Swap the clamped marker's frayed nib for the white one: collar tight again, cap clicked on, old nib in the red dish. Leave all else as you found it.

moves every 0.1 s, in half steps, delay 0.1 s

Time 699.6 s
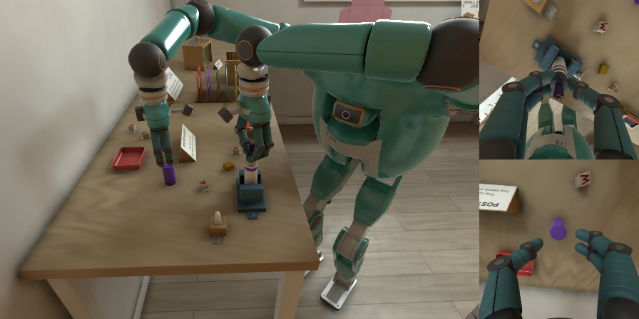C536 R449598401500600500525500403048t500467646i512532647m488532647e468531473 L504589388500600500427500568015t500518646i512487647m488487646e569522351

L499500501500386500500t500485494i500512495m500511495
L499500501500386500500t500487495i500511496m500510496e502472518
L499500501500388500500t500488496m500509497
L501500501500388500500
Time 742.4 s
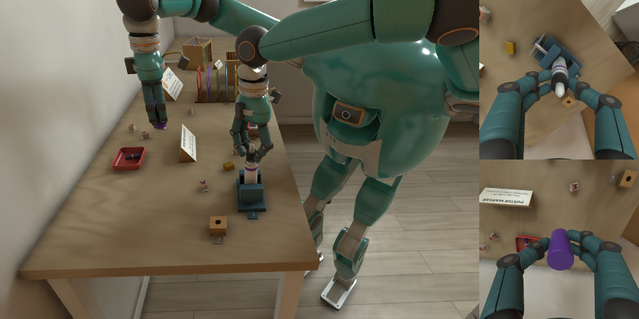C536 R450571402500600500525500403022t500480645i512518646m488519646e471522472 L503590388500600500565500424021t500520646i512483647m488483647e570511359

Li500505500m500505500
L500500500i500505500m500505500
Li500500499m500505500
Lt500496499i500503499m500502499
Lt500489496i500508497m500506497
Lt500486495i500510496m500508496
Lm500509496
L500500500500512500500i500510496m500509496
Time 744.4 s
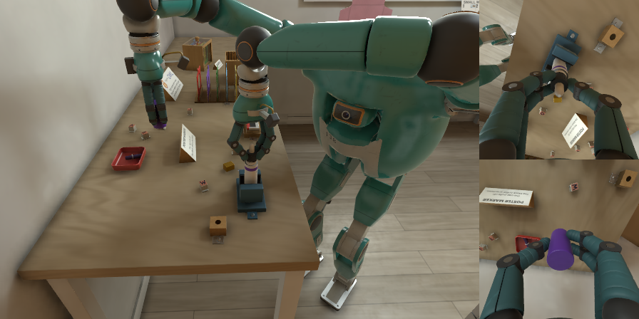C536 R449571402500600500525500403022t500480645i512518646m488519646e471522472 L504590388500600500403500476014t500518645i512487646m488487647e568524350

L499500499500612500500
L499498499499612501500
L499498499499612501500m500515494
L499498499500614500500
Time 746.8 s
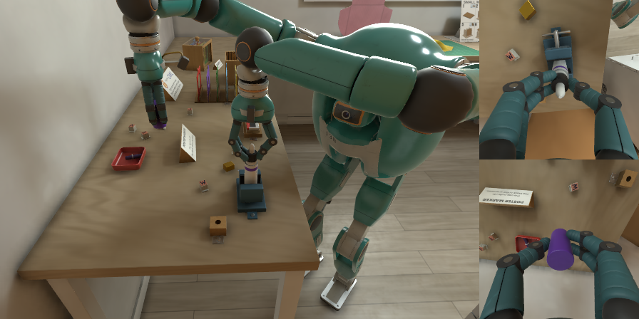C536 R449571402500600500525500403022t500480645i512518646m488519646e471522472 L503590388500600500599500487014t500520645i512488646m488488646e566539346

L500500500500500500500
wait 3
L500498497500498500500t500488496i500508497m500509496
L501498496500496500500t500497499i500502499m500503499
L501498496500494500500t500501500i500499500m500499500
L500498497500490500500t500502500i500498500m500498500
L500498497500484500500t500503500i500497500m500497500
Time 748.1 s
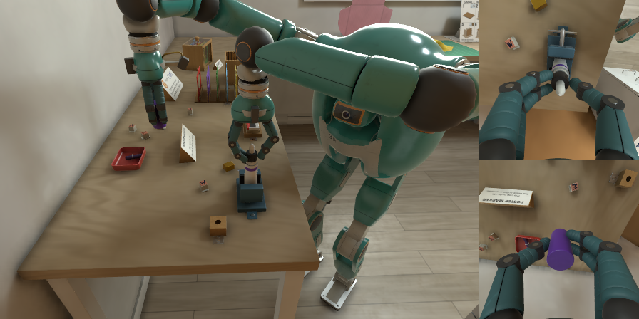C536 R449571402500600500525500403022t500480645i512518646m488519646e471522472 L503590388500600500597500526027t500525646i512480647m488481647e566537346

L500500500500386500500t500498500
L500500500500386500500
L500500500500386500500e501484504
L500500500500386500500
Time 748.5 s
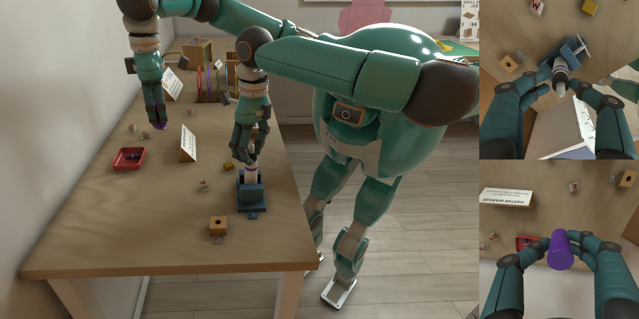C536 R449571402500600500525500403022t500480645i512518646m488519646e471522472 L503590388500600500544500590028t500523646i512478647m488478647e566535347

L500500500500386500500
L500500500500384500500
L500500500500386503500e504476504
L500500500499386501500
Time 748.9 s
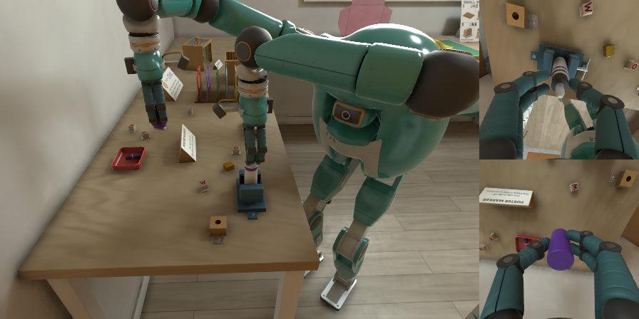C536 R449571402500600500525500403022t500480645i512518646m488519646e471522472 L503590388500600500460500592029t500523646i512478647m488478647e567531347

L501498501500388500500
L500502500501406499500
L500500500501428501500
L499500501500460500500
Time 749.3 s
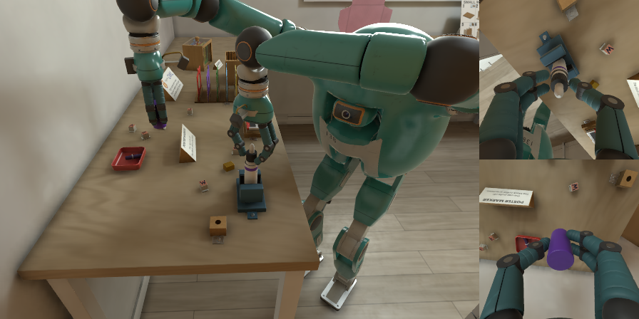C536 R449571402500600500525500403022t500480645i512518646m488519646e471522472 L503590388500600500408500540029t500523646i512478647m488478647e568528348

L500500500500486500500
L500500500
hold
Lt500496500i500505500m500504500
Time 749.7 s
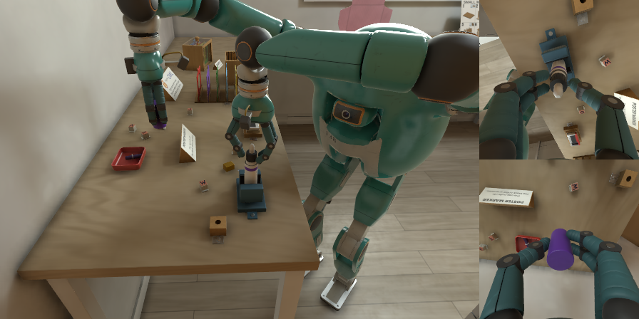C536 R449571402500600500525500403022t500480645i512518646m488519646e471522472 L503590388500600500404500528029t500523646i512478647m488478647e568528348

Lt500495500m500505500
Lt500495500i500506500m500505500
Lt500495500i500506500m500505500
Lt500499500i500506500m500505500
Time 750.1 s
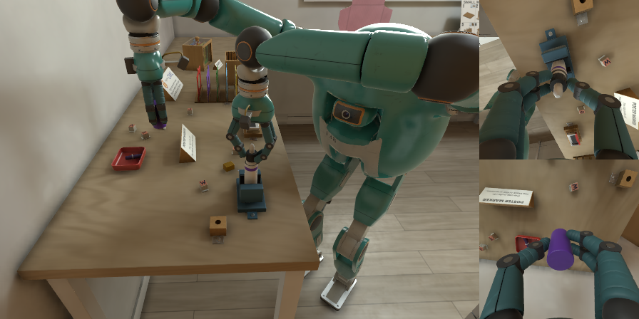C536 R449571402500600500525500403022t500480645i512518646m488519646e471522472 L503590388500600500404500529019t500519646i512484647m488482647e568528348

Li500506500m500501500
Lt500497499i500501499m500502499
Lt500483493i500510495m500511495
Lt500471485i500519490m500521490
Lt500472486i500520491m500521491
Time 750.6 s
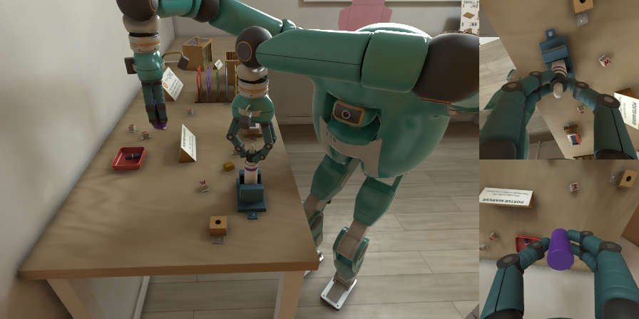C536 R449571402500600500525500403022t500480645i512518646m488519646e471522472 L503590388500600500404500529014t500517645i512487646m488484646e568528348

L500500500500504500500
L503498500500522500500t500472485i500520491m500522490
L503498500500544500500
L503498500500566500500t500473486i500519492m500522491
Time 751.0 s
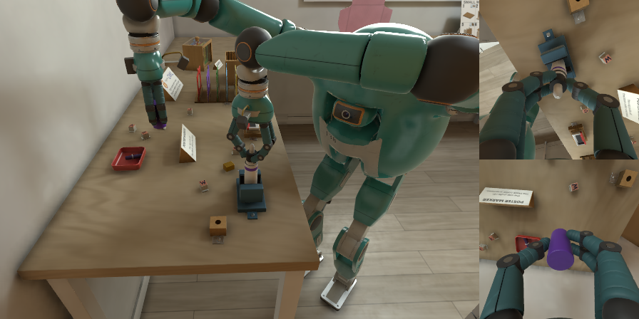C536 R449571402500600500525500403022t500480645i512518646m488519646e471522472 L503590388500600500410500544013t500516645i512488646m488485646e567529348

L501498499500582500500t500470483i500521490m500524489
L501500499500588500500t500467480i500524488m500527487
L501498499499588501500t500465479i500525487m500528486
L501498499499588501500e500506497
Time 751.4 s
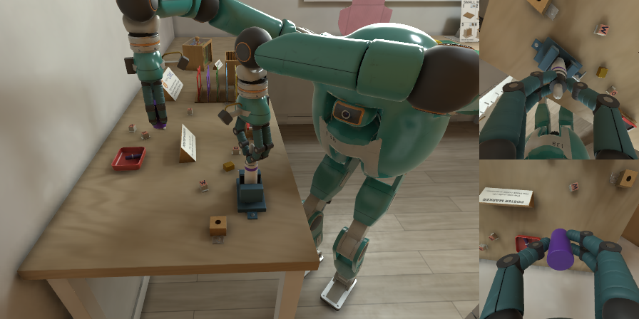C536 R449571402500600500525500403022t500480645i512518646m488519646e471522473 L503590388500600500453500588013t500516645i512489646m488485646e567532347

L503498497499590499500
L501498496499590499500
Ri500491497m500490497 L501498496500586500500
L501498496500580500500
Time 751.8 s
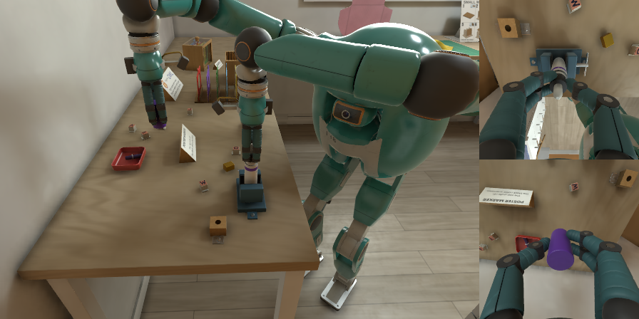C536 R449571402500600500525500403022t500480645i512518646m488519646e471522473 L503590389500600500517500599012t500516645i512489646m488485646e566534347

L500498494500570500500
L500498494500556500500
L500498494499546501500
L500498494499542501500
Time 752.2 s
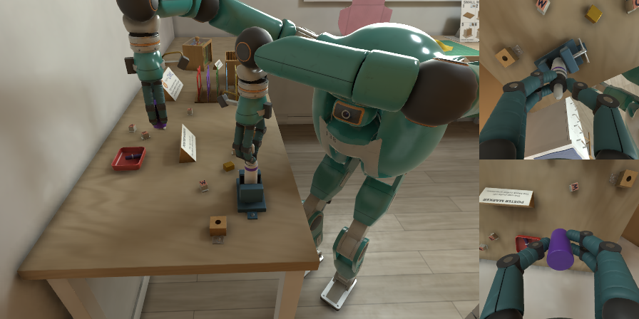C536 R449571402500600500525500403022t500480646i512518646m488519646e471522472 L503590389500600500557500582013t500516645i512489646m488485646e566536347

L499498493500540500500
L499498493500540500500
L499500493500540500500e501496499
L499500493499530501500
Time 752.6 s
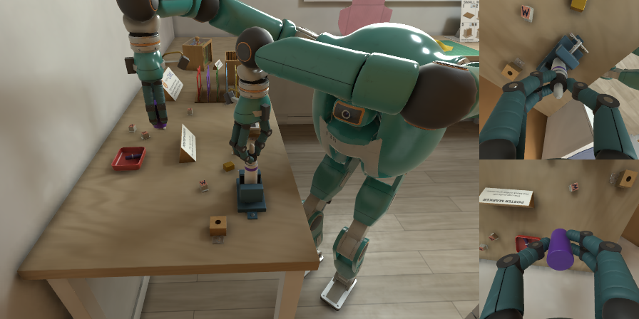C536 R450571402500600500525500403022t500480646i512518646m488519646e471522472 L504590389500600501579499562013t500517645i512488646m488486646e566537346

L499500493497520500500
L499500493499516499500
L499500493500514500500
L499500493500514500500
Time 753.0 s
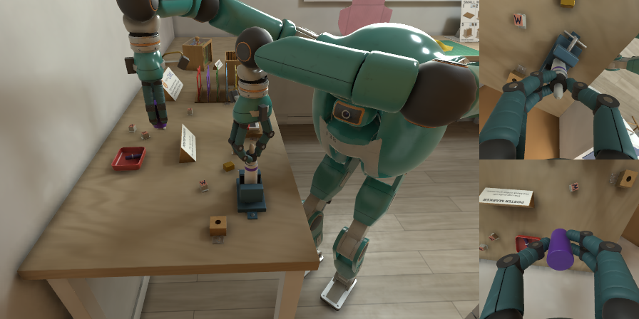C536 R449571402500600500525500403022t500480646i512518646m488519646e471522472 L504590389500600500586500552012t500516645i512488646m488486646e566537346

L499498493499514501500
L497500494499514501500m500526487
L497500494500516500500
L497500494500516500500
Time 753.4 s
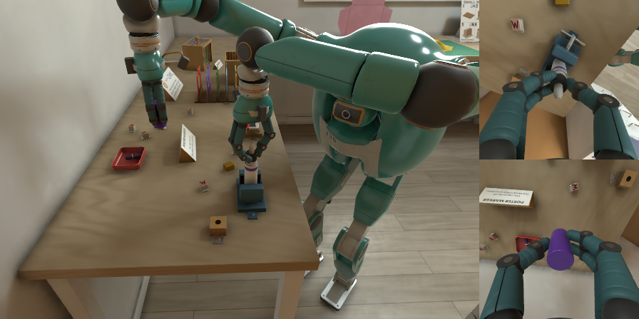C536 R450571402500600500525500403022t500480646i512518646m488519646e471522472 L504590389500600500590500543012t500516645i512488646m488486646e566537346

L499500499500494500500
hold
hold
hold
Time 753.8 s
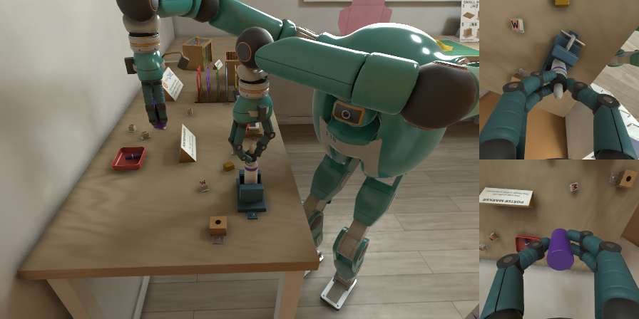C536 R449571402500600500525500403022t500480646i512518646m488519646e471522472 L504590389500600500589500546013t500517645i512488646m488486646e566537346

hold
Lt500479491i500515494m500515494
Lt500498500i500502500m500502500
Lt500501500i500499500m500499500
L500498500t500502500i500498500m500497500
L501480499t500503499i500497499m500496499
L501454499t500506500i500490500m500493500
L503424497500496500500t500514499i500483499m500487500
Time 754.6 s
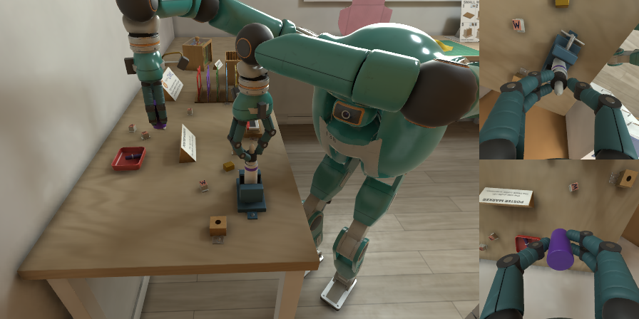C536 R449571402500600500525500403022t500480646i512518646m488519646e471522472 L504586388500600500589500546022t500521645i512483646m488481646e566535347

R504500499 L508408491500492500500t500511500i500485500
R521498496500498500500 L524422462500482500500t500506500i500491500
R542496488500494500500 L539446432500472500500
R566494481500490500500 L550470417500466500500
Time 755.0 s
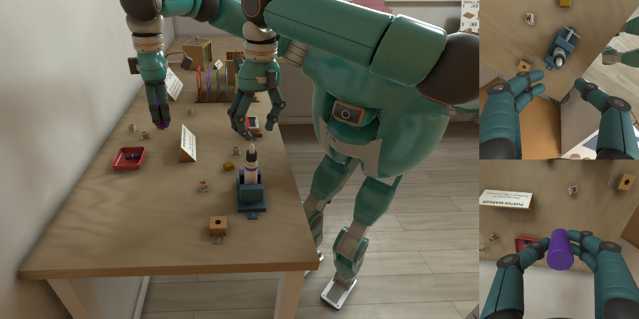C536 R454570401500600500527500404022t500480646i512518646m488519646e472521473 L508569381500600500582500557044t500531645i512470646m488470646e572527344

R587494476500488500500 L551484413500464500500e566486450
R597494475500486500500 L551490413500462500500e569490453
R600494475500484500500 L550490415500462500500
R600494475500482497500e514482474 L550492415499466499500
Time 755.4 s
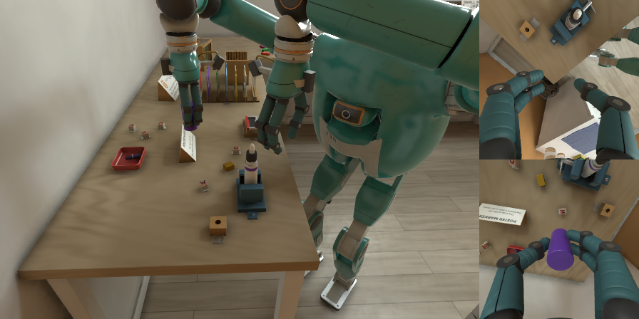C536 R474569395499600500537500407022t500480646i512518646m488519646e473519470 L519566361499600500563500578044t500531645i512470646m488470646e587525333

R599492473500484497500e517480469 L549490419499470499500
R597494475500488500500e518482464 L540492436500478500500
R596498476500492500500e519484460 L526494456500486500500
R579512479e517490463 L513498479
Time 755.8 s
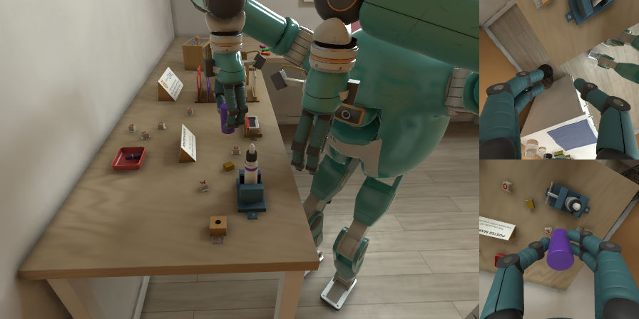C536 R496568390499600500546500411022t500480646i512518646m488519646e477514462 L528564347499600500548500587044t500531645i512470646m488470646e598525328

R559524485 L503500494
R532532493500500497500
R510536498
R500534500
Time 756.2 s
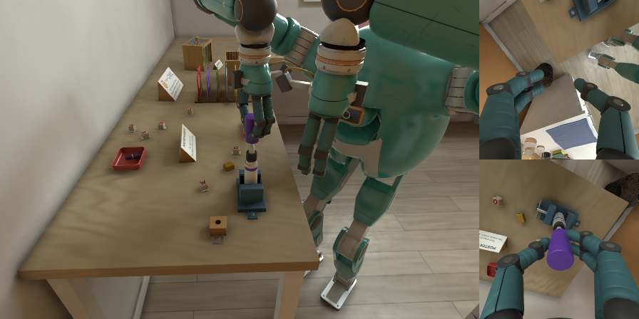C536 R504574388500600500546500411022t500480646i512518646m488519646e478515458 L528564346500600500548500588044t500531645i512470646m488470646e599525327

R497528500
R500516500
R500506500
hold
